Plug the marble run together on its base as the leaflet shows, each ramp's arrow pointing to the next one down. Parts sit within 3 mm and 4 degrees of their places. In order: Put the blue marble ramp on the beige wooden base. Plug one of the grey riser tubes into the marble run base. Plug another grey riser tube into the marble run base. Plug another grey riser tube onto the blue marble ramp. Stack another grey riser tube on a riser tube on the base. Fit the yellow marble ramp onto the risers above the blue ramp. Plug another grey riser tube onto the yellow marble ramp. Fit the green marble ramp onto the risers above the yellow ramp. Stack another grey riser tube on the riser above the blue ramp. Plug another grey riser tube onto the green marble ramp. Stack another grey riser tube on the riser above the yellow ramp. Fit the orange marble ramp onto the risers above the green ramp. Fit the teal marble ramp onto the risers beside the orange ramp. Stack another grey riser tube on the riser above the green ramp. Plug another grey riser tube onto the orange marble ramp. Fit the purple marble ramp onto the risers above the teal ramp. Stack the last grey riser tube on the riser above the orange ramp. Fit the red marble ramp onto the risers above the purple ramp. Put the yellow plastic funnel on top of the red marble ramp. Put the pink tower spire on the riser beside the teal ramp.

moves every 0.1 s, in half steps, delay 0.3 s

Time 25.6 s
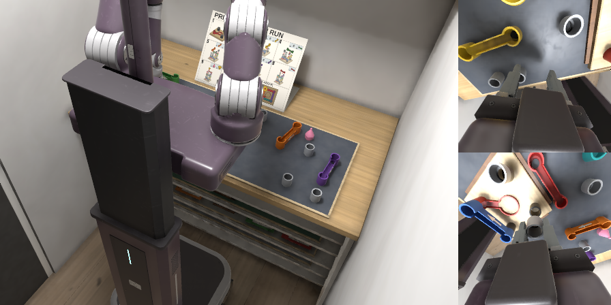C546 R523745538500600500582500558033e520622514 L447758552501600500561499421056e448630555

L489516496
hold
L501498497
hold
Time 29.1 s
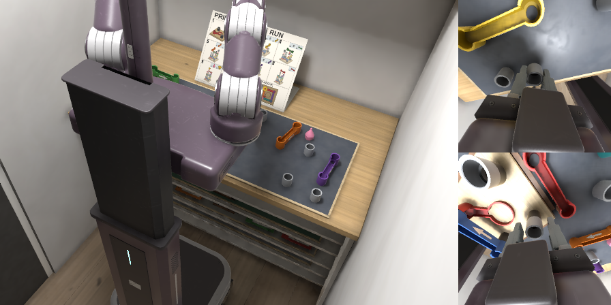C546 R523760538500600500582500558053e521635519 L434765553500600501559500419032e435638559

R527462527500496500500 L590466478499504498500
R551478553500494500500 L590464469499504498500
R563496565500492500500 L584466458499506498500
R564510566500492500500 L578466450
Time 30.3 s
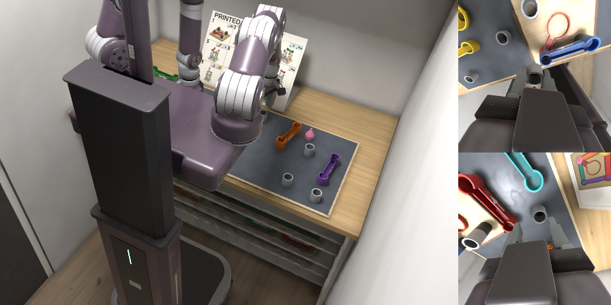C546 R549759565499600499574501567056e537648524 L481739529500600500553500415032e477612525

R497498499502500499500 L501498497
hold
hold
hold
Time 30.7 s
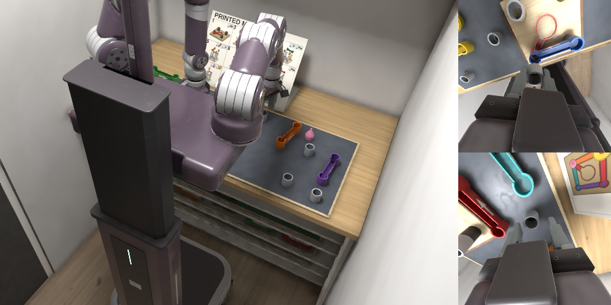C546 R552763567500600500573500569056e538653524 L485737526500600500552500415032e479610521

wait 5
R497498499
hold
R497498499
hold
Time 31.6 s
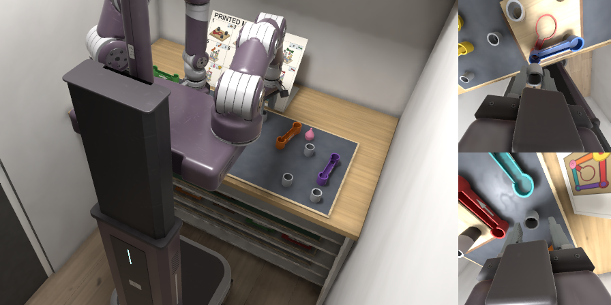C546 R551763568500600500573500568056e538653524 L486737526500600500552500415032e479611521

hold
R496508496 L499520498
R490518494 L499542498
R492524493 L499546498
R496524496 L500540500
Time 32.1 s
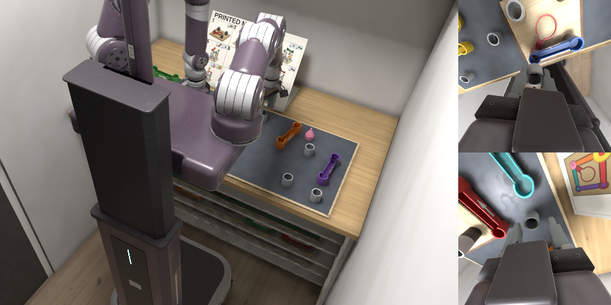C546 R551763568500600500573500568056e537653524 L486737526500600500552500415032e479611521

R497518499 L497532499
R497512499500500500460 L497522499
R499504498500500500460 L498514496
R499500498500500500462 L499512498
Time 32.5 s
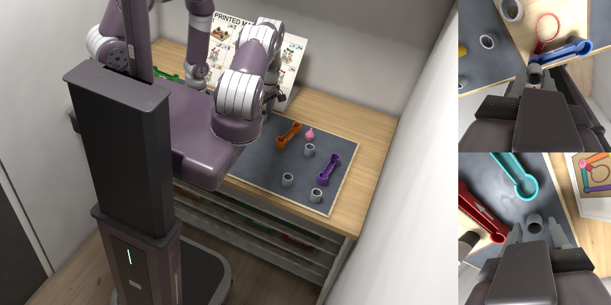C546 R550768567500600500573500568056e537657524 L486747526500600500552500415032e483620523

hold
Le524508513
hold
hold
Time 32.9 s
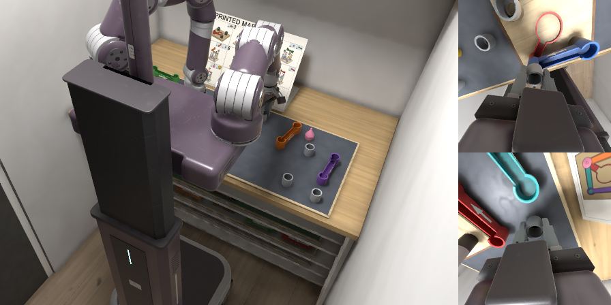C546 R550770567500600500573500568032e537659524 L486751526500600500552500415032e484624524

hold
hold
R499470498 L500504500500500500521
R494442496500498500500 L500502500
R468430489500488500500 L497500499
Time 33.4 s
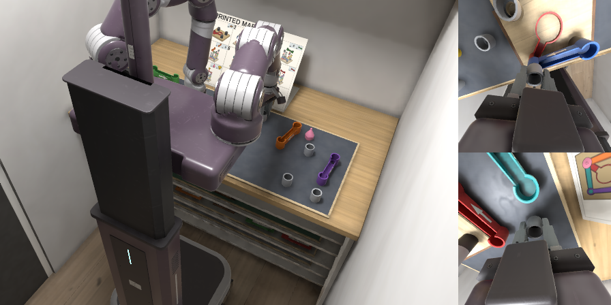C546 R550770567500600500573500568032e537659524 L486751526500600500552500415032e486624525

R440434478500478500500 L496490497502500499500
R420442473498472501500 L496468497
R409452469498470501500 L494448501500502500500
R405458466498468501500 L478446522500512500500
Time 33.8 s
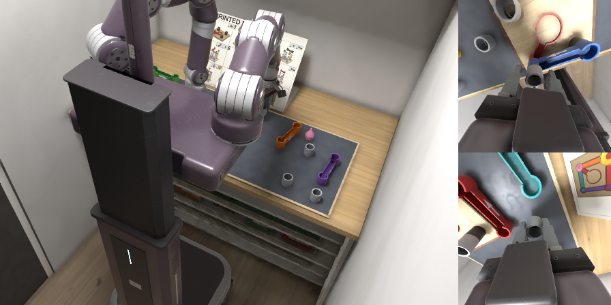C546 R547760566500600501570499571032e535648524 L486751526500600500552500415053e486624526

R406460468498466501500 L456456546500522500500
R405462471498466501500 L441476561500530500500
R407462470498468501500 L434494569500534500495
R412462470498468501500 L430506570501536502500
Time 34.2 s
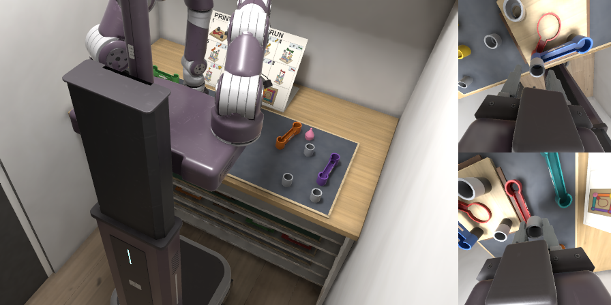C546 R528749560501600501553499585032e523633522 L483742528500600500548500413053e481615526

R419464471498470501500 L431514572501538502500
R437472477499478503500 L434522570501538502500
R458480483499486503500 L436530569501536502500
R479490490498492501500 L440534572503536501500
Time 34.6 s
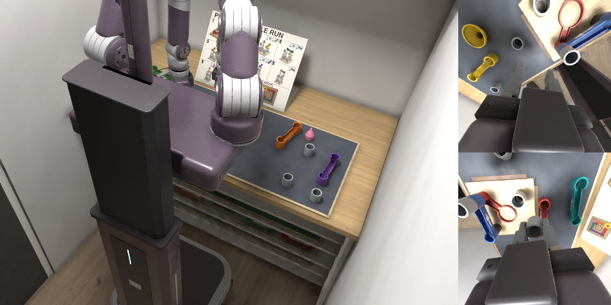C546 R508741554501600501530499595032e510624517 L469740543501600500525499403048e466613539

L440536572503536501500
L437538571503536501500
L439540570503536501500
Re501500502 L442538567504534503500e448544530
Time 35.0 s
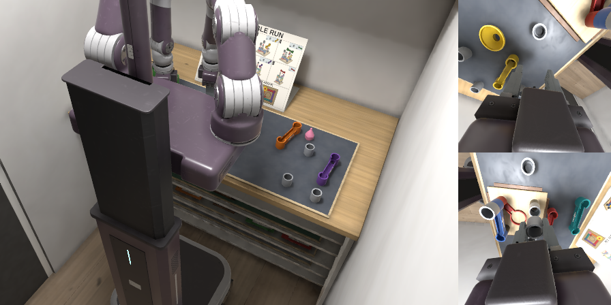C546 R498737551500600500518500598032e504620515 L455747557501600499497499400048e452621552

Re502500504 L447536560502532504500e453544510
R500498496 L466530539500526500500
L484524521502516499500
L494516505503508501500
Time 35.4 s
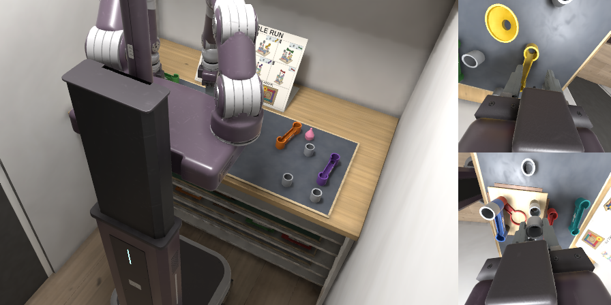C546 R498737551500600500518500598032e504620515 L442756570501600499474500404048e440630563

hold
hold
hold
hold
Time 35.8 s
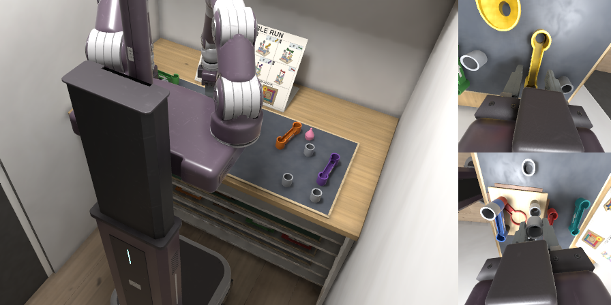C546 R498737551500600500518500598032e504620515 L436763578500600499458499409048e435637564

hold
hold
hold
hold
hold
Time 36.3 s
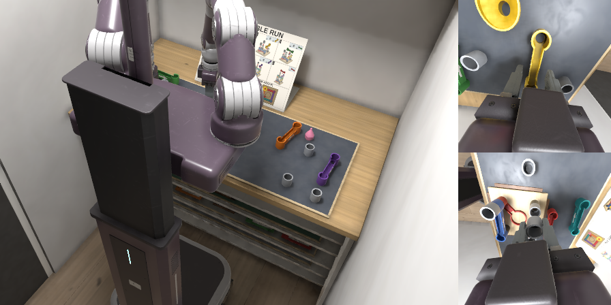C546 R498737551500600500518500598032e504620515 L436763578500600500458500409048e435637564

hold
R503498496
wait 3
R501520497 L501510497
R501542497 L499524498
R502548499 L499532498
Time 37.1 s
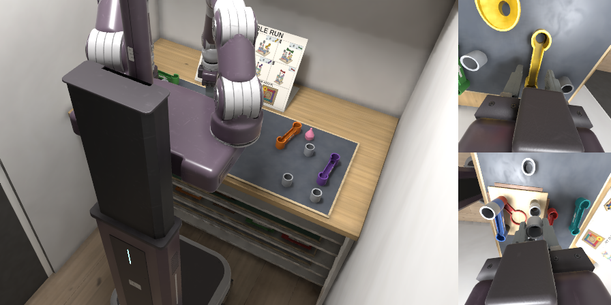C546 R498737551500600500518500598032e504620515 L436763578500600500458500409048e435637564

R502542499 L501532497
R501532497 L501524497
R500522496 L501514497502500499460
R500516496 L501506497500500500460
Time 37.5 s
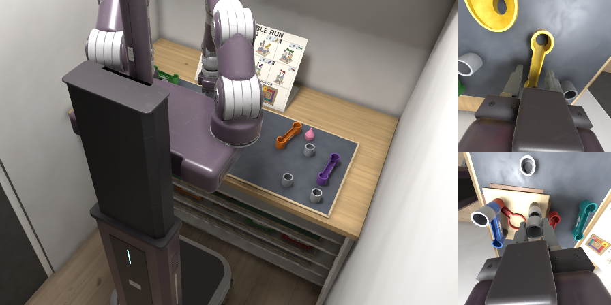C546 R498745551500600499518501598032e504626518 L435768578500600500458500409048e435642565

R501512497 L501500497500502500460
L502498499502500499479
hold
L499498498500500500500
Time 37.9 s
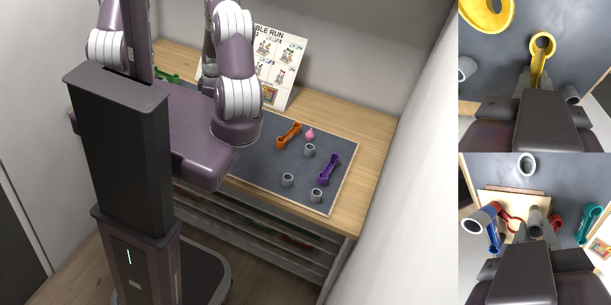C546 R498751551500600500518500598032e503631519 L436772578500600499458499409020e435646566

L499498498
hold
hold
R501502497500500500521 L501470497
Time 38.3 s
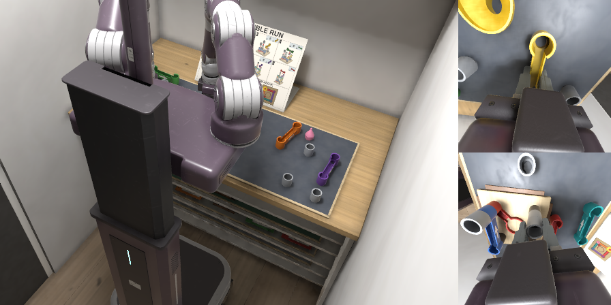C546 R498751551500600500518500598032e503631520 L435772578500600500458500409020e435646566

L504442496500502500500
R501498497 L523426484500514500500
R502490495502500499503 L541422471500528500500
R505466493 L557426461498538501500
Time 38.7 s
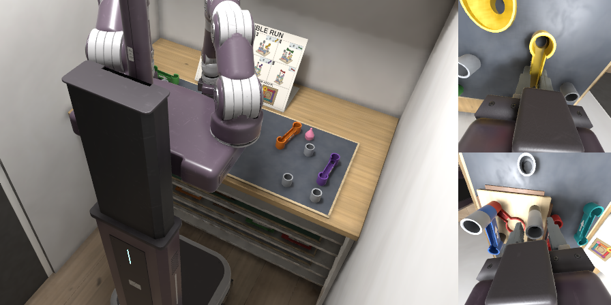C546 R498751551500600499518501598053e503631520 L436768578500600500457500409020e435643566

R513446487500504500500 L567432456498544501500
R539460461500518500500 L574440452498546501500
R565484437500530500500 L577448448500548500500
R577496426500534500500 L580456445499548498500
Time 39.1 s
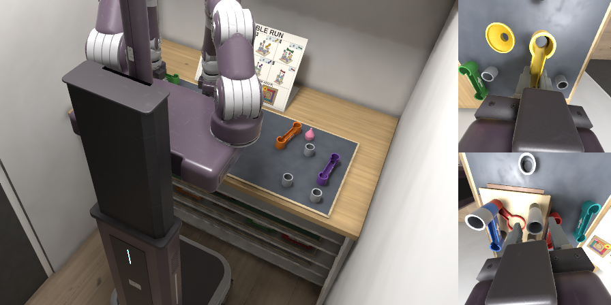C546 R499746550501600500518500598056e503628518 L445752572500600501438500421020e442628560

R578498423500536500500 L583466443497548499500
R578502423498536501500 L585478442498550501500
R578508423498534501500 L586486444500548500500
R579514425499536498500 L587492441499548498500
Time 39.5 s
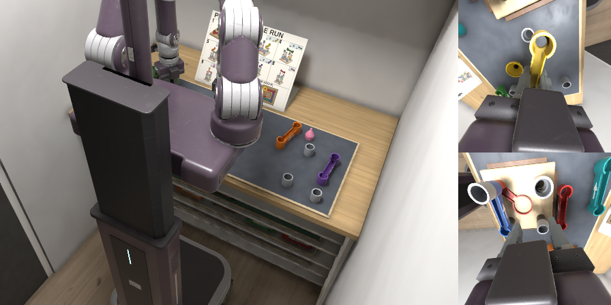C546 R513743537500600501540499592056e512620514 L462741561500600501415500448020e455616550

R580518427499536498500 L589498440499548498500
R581524429499536498500 L589500440499546498500
R580528431500536500500 L589498440499546498500
R578528437500534500500 L587498441499546498500
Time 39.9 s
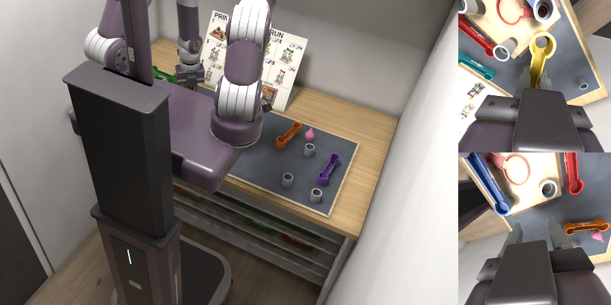C546 R528745523500600500560500580056e526619510 L479739551499600501403500478020e470613539

R577530435500536500500 L587498441497546499500
R576530433499536498500 L582500444497544499500
R573530431499534498500 L575500449499542498500
R562528427499534498500 L557498461499532498500
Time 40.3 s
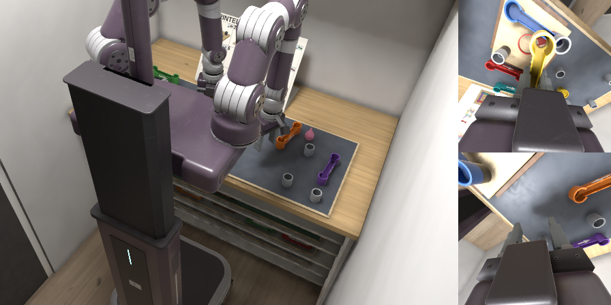C546 R546751507499600500579501561056e545624504 L499739538499600501401499513020e483615527

R547526428498532496500 L537498475499520498500
R531526449498524496500 L518498487499510498500
R513528471499518498500
R504518489
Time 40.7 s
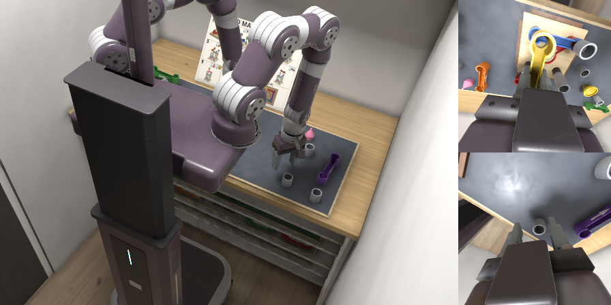C546 R564758490498600501594501535056e563631492 L516739528499600501410499543020e491617517

hold
hold
hold
hold
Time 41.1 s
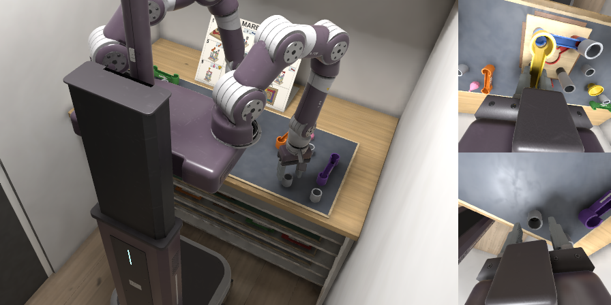C546 R567763484499600500597501525056e569636485 L517739527500600500411500545020e492618516

hold
hold
hold
hold
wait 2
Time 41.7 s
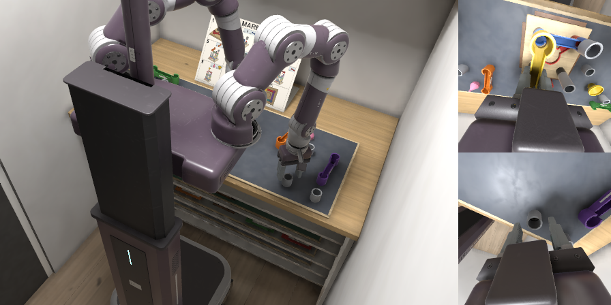C546 R567763484500600500597500525056e569636486 L517739527500600500411500545020e492618516

R496498500 L496498500
hold
R496498502
hold
R497498499
L497502499
R497506499 L497522499
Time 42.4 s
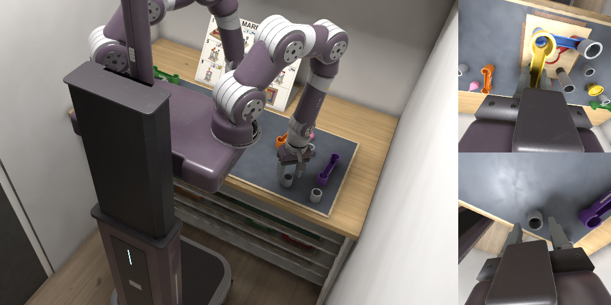C546 R567763484500600500597500525056e569636486 L517739527500600500411500545020e492618516

R498516501 L498540501
R499522503 L498546501
R501522502 L498542501
R497518499 L497532499
